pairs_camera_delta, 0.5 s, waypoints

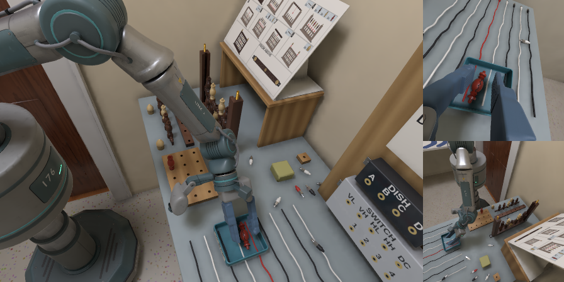R 70 252 636, 21 98 7, -94 22 -25, 37. Camera 690, 4 -67 -74

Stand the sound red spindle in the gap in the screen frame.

position x=-48 y=-76 z=-6 rotation rx=+10.7 ry=-2.7 rz=+2.7 grip=-3
